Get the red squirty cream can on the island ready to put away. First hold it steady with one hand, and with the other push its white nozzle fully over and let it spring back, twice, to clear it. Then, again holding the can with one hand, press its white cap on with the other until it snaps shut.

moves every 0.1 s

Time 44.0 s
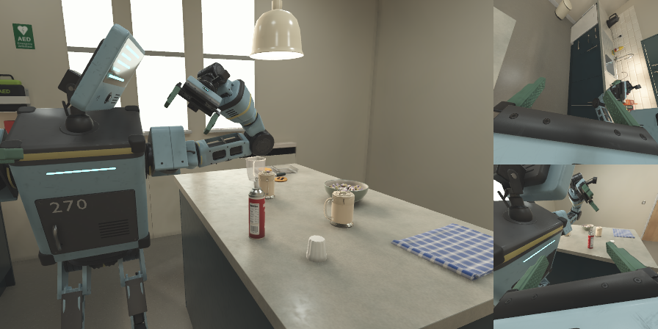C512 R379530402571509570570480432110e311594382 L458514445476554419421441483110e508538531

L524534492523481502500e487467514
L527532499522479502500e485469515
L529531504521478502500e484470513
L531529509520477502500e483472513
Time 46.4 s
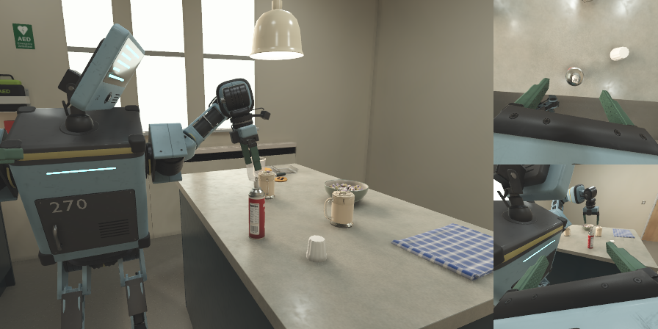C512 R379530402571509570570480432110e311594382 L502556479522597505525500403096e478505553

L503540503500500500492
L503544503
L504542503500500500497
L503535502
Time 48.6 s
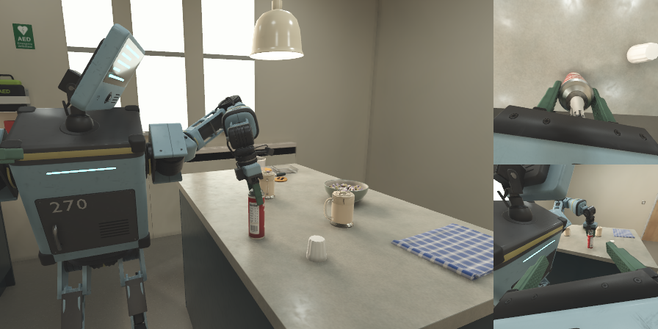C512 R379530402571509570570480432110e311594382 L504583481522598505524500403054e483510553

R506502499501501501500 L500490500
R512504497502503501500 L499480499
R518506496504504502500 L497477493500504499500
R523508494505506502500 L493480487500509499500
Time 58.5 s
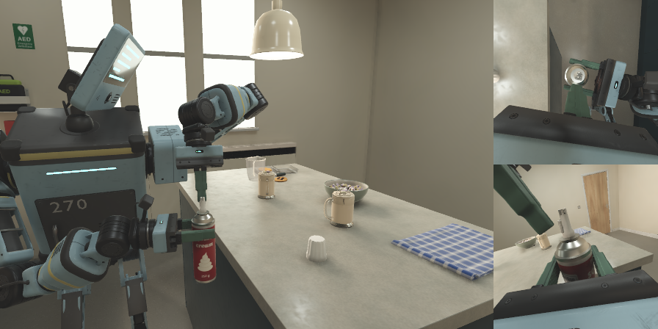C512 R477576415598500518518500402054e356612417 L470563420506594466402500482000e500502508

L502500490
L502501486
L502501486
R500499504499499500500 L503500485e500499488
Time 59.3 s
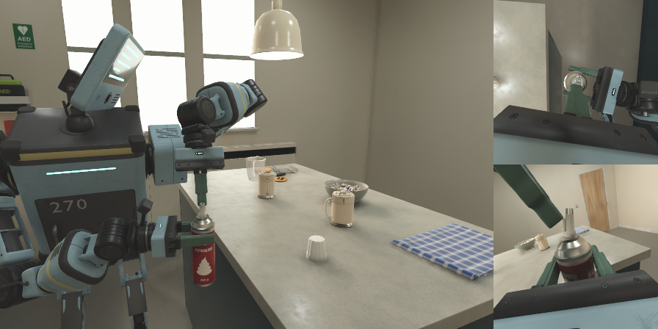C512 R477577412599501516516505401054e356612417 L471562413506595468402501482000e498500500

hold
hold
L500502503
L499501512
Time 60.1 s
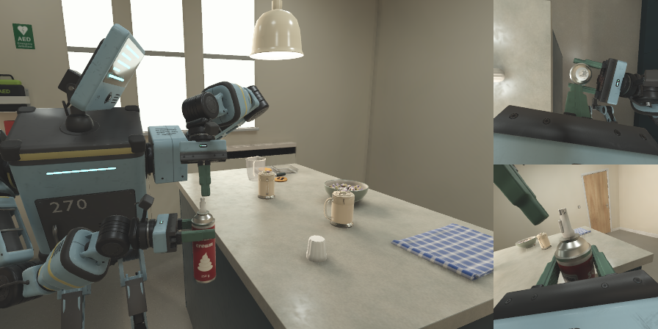C512 R477576415598500518518500402054e356612417 L473558423507594466402500482000e501504510

L532485514500494500500
L539503516500489500523
L542516516500486500500e513535517
L543522517500485500540
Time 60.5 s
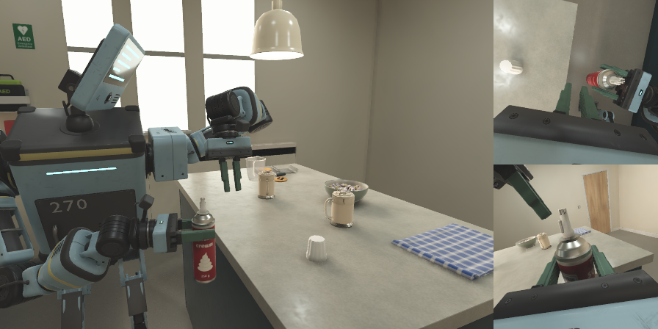C512 R477576415598500518518500402054e356612417 L490560429511594468406500466025e505516519

L543524517500484500534
L543524517499484499540
L543524517500483499535
L543524518500483499534
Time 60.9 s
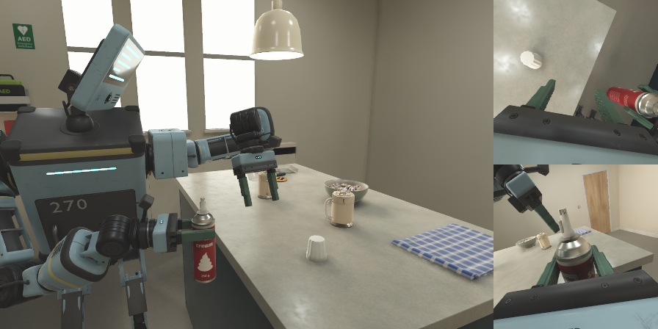C512 R477576415598500518518500402054e356612417 L506569435518594470415499447075e510537525

L543524518500484499500
L542525517500485500500e499558499
L542525517500487500500e495545501
L541525518500490499500
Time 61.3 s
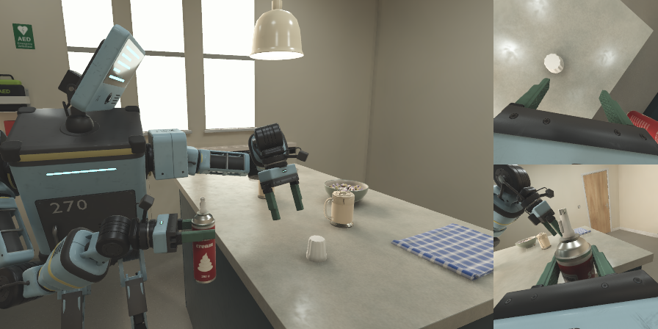C512 R477576415598500518518500402054e356612417 L527581443524594475429499429095e509562526

L540523517500494499500
L538522516
L531518513501499499500
L522513509
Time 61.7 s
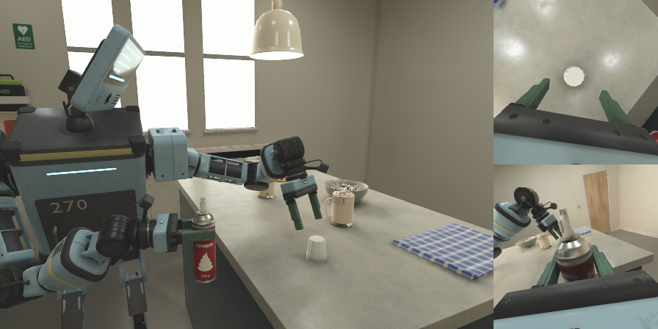C512 R477576415598500518518500402054e356612417 L541590449525594476432500427095e506573527

L512506504
L504502502
hold
hold
hold
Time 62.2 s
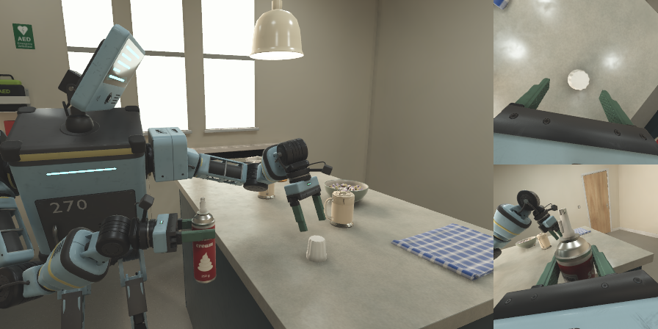C512 R477576415598500518518500402054e356612417 L543591450526594476432500427095e506574528

L501508497500500500495
L503517493500500500486
L505524491
L506527491
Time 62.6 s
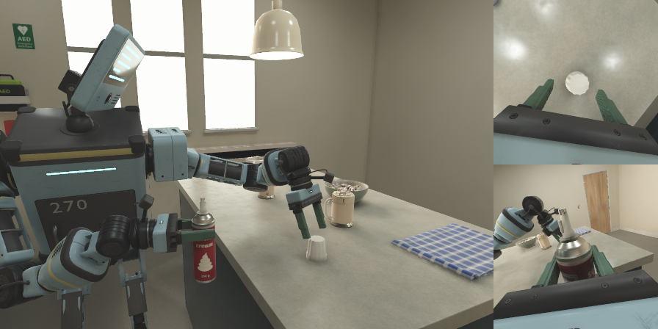C512 R477576415598500518518500402054e356612417 L544598447526594476432500427081e506574527

L505525493
L503520495
L502517497
L503516498
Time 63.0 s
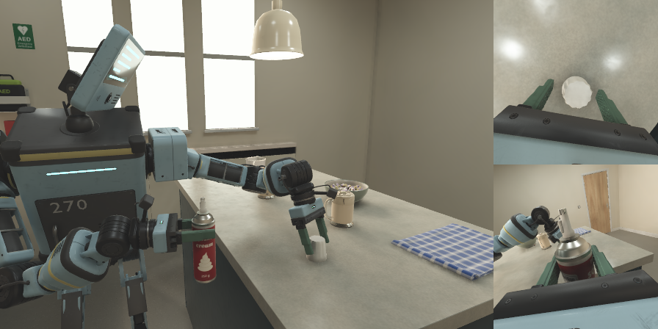C512 R477576415598500518518500402054e356612417 L546607445526594476432500427081e505576527

L502510499
hold
hold
L500499500500500500473
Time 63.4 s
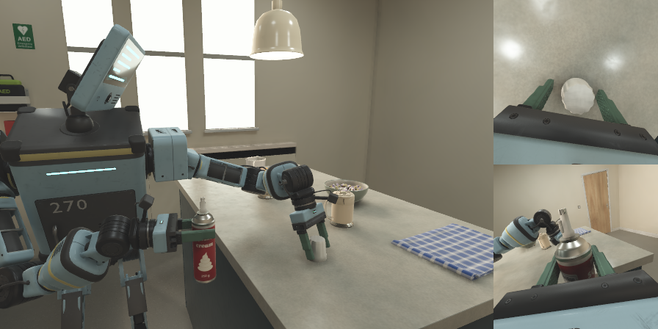C512 R477576415598500518518500402054e356612417 L546610445526594476432500427081e505577527

L500500500
hold
hold
hold
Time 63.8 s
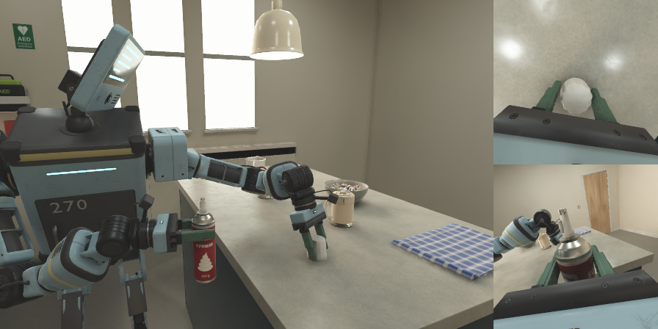C512 R477576415598500518518500402054e356612417 L547610445526594476432500427055e505577527

hold
hold
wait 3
L499488500
L498475500
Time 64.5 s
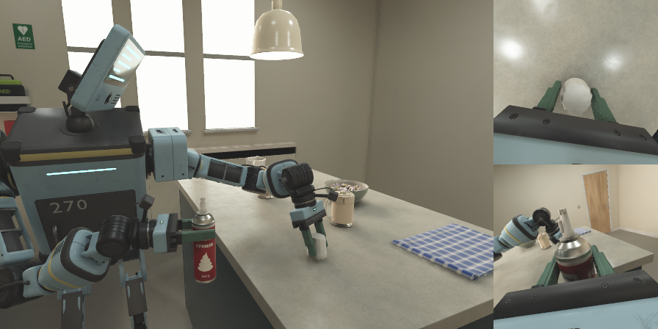C512 R477576415598500518518500402054e356612417 L546606444526594476432500427054e505576527

L495462498500501500500
L489455495500503500500
L480453491500505500500
L471457487500507500500
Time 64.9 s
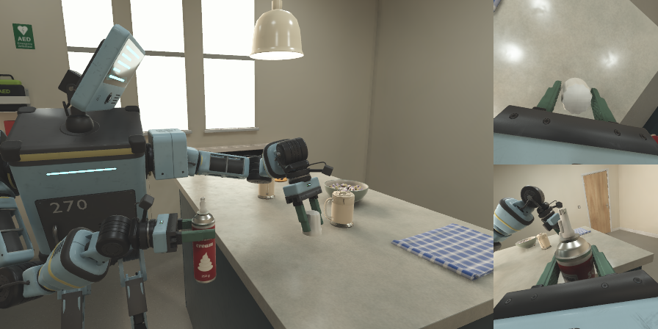C512 R477576415598500518518500402054e356612417 L540588442525593475428500430054e509566525

L465461484500509500500
L463464483500510500500
L463466483500510500500
L463467484500510500500
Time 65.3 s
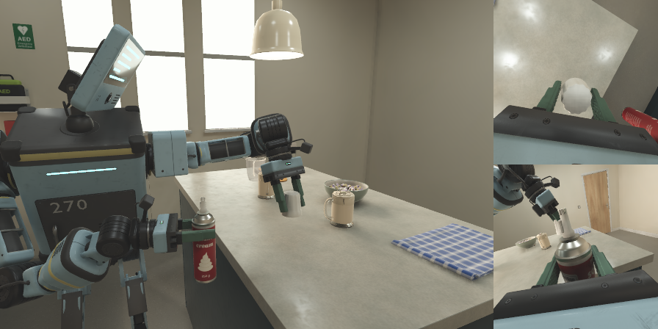C512 R477576415598500518518500402054e356612417 L524572435522594472419501441054e510541526

L461467483500510501500
L460467481499511501500
L460466481499511501500
L459466481500511501500
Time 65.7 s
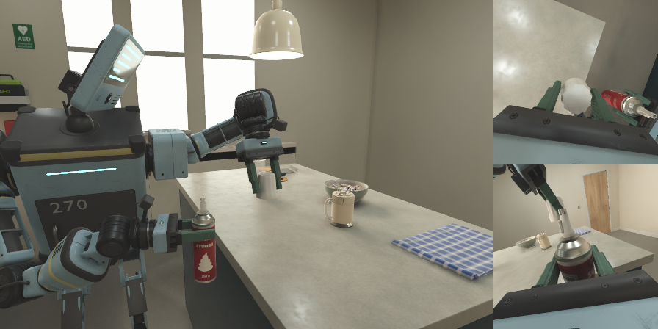C512 R477576415598500518518500402054e356612417 L507557428516594469411500454054e505518522

L457468481500510500500
L456473480499509500500
L453483479499507501500
L452494479500504501500
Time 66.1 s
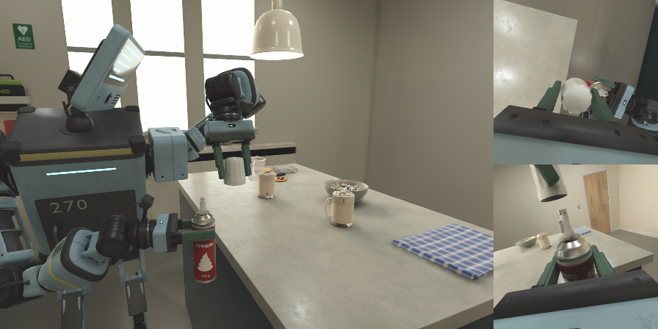C512 R477576415598500518518500402054e356612417 L490548420513594467407500464054e498502514

L453503479e489478472
L456510480e491484471
L471519486
L487528493
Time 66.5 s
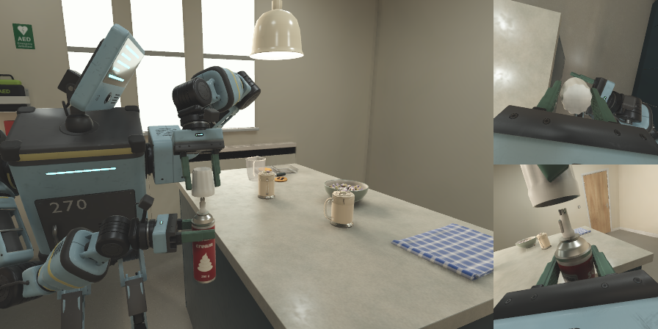C512 R477576415598500518518500402054e356612417 L472552413513594468406501465054e493494502

L496529498
L500527500
L500517500
L500507500
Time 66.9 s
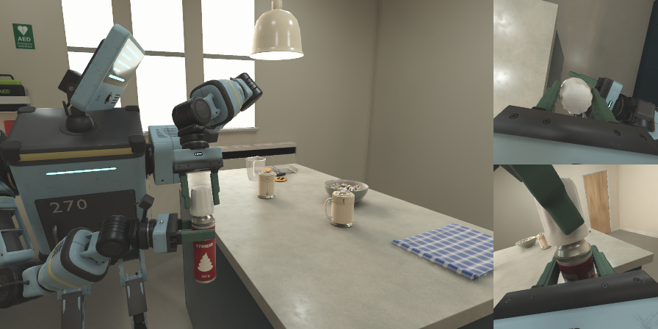C512 R477576415598500518518500402054e356612417 L471563412512594467406500465056e494495500

hold
hold
hold
L501505499
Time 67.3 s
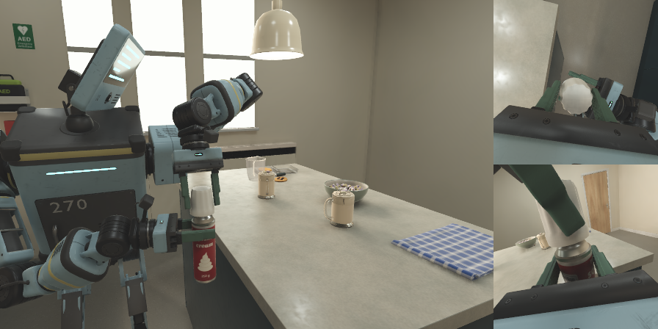C512 R477576415598500518518500402054e356612417 L471563412512594467406500465057e495495500

L502511499500500500490
L502513500
L501511500
L500511500
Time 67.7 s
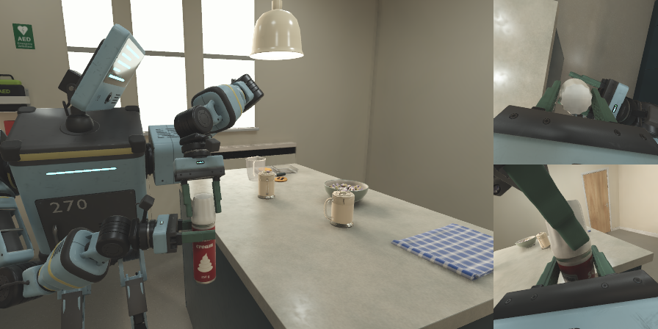C512 R477576415598501518518500402054e356612417 L472568412512594467406500465056e495496498

L500511500
L500513501
L500514501
L500513501
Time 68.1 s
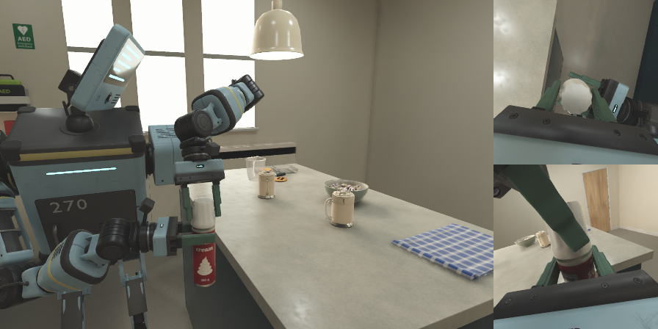C512 R477578415598501518518500402054e355612417 L472570412512593466406499465056e496496498

hold
hold
L501505501
L501499502
L500495501
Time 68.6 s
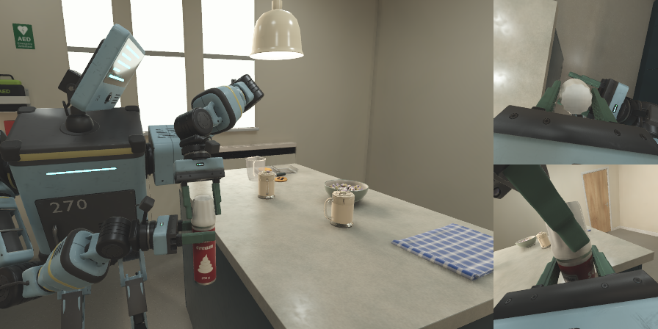C512 R478576415598501518518501402054e356612417 L472568412512593466406500466056e495496499

L500494501
L500496500
hold
hold
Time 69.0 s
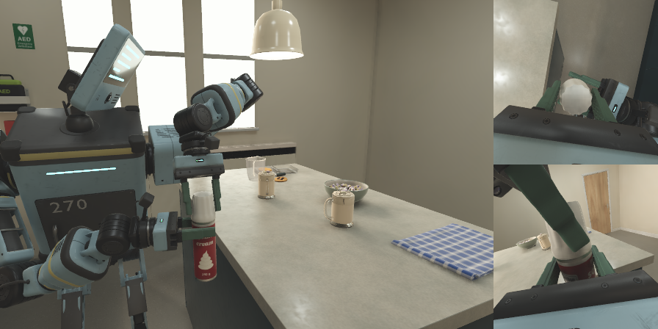C512 R478575415598500518518500402054e356611416 L472566412512594467406500466056e495495499

hold
hold
hold
R500502499500500500540
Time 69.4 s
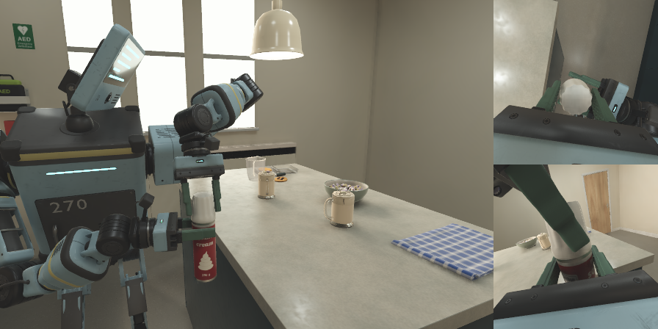C512 R478575415598500518518500402054e356611416 L472567412512594467406500466056e495496499

R500502499500500500540
R499501500500501500534
hold
hold
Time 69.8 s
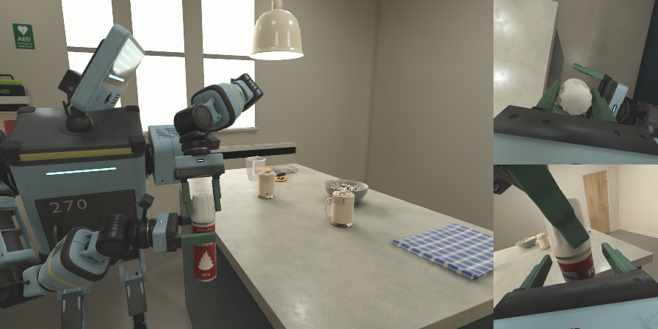C512 R477576415598500518518500402095e356612417 L472566412512594467406500465056e495496499

hold
R495500499
R485500497
R473501495 L502499506
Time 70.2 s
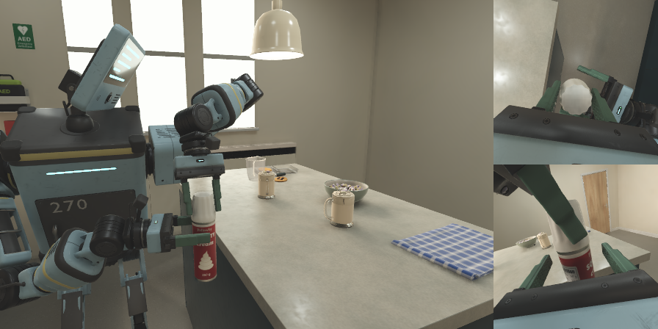C512 R474576414598500517517500402095e354613416 L472566412512594467406500465056e495496499

R462500493 L507498515500499500500
R455500492 L513497527500498500500
R454500492 L519497538500498499500e516529543
R460500493500499500500 L522497545500497499500e518542549
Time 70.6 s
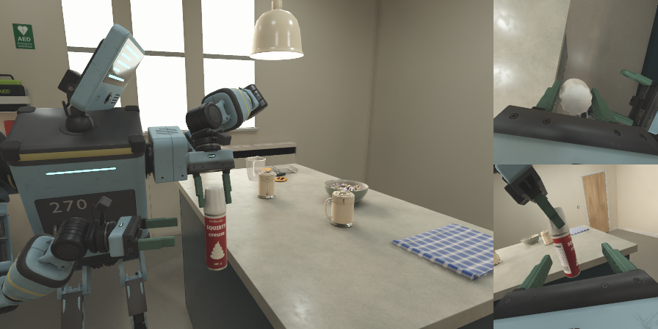C512 R456576411599500517517500401095e339619414 L477566423513594467407500464056e500503511

R470499495 L523498547500497500500e517554549
R480499497 L520499543500497500500
R491500498 L515499533
L511499524501498500500
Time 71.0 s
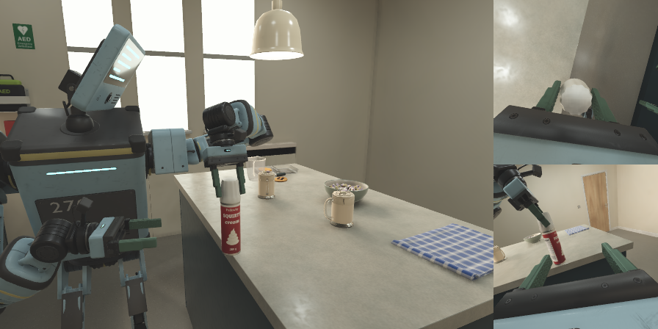C512 R447576410598500518518500402095e331620413 L486565440514593467408500461056e507529528

L510499521
L510500521501499500500e511576481
R500500500 L510500521e504562483
L510500521501498500500e498537496
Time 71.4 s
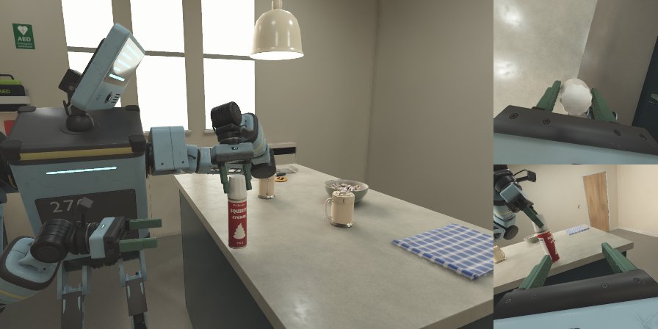C512 R447576409598500518518500402095e331620413 L490565449514593467408500460056e511558522

L509500521500498500500e494518511
L509499521500498500500e493509520
L509498521e492503522
L509498520501499500500e491500524
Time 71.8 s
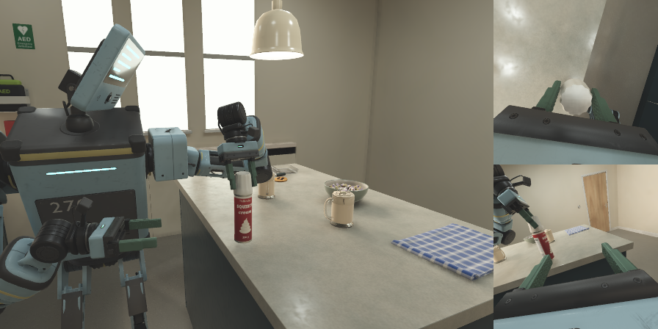C512 R447576409598500518518500402095e331620413 L495565459515593468409500457056e508564529

R500500500 L510499521e489501526
L510499522500499500500e488504524
L510498523500498500500e488504523
L511499524e486505524
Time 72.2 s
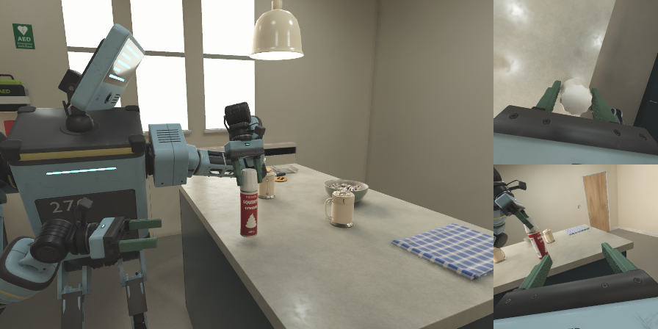C512 R447576409598500518518500402095e331620413 L499565468515594468410500456056e503565539

L513503527500498500500e482509526
L513507527e479511527
L510513522e479512523
L506515514e481509520
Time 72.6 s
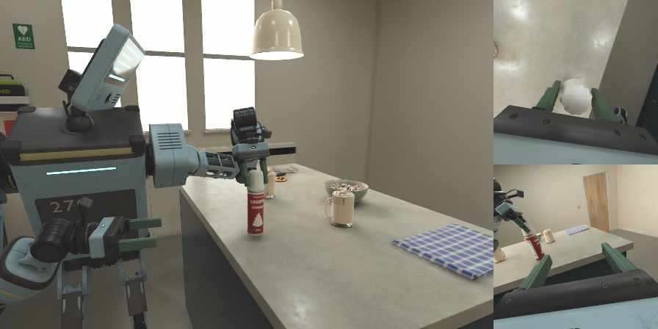C512 R447575409598500518518500402095e331620413 L504569479516594468411500454056e494570551

L503513506e486505516
L501509502e492501509
Le497500504
hold
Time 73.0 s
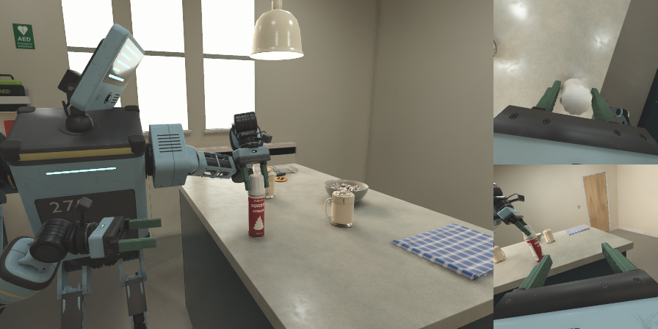C512 R446576409598500518518500402095e331620413 L505572480516593468411500454056e490571555

hold
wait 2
L501502500500500500529
hold
hold
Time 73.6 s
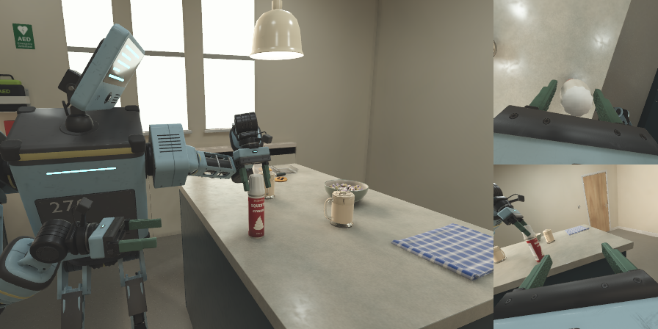C512 R447576409598500518518500402095e331620413 L505573480516593468411500454076e490571555

hold
L499500500
hold
L500497500
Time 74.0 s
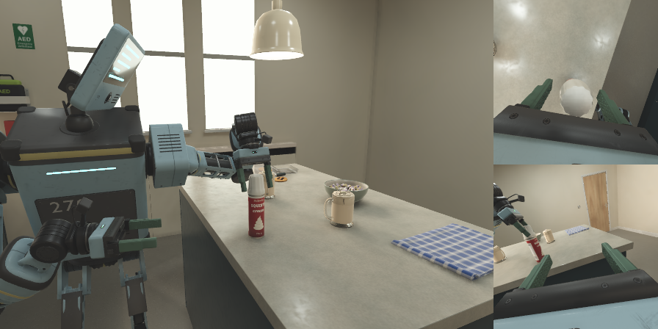C512 R447576409598500518518500402095e331620413 L505573480516593468411500454085e490571555

L499488500e505489498
L496476501e507478500
L493465501e510470499
L490460502e511466496
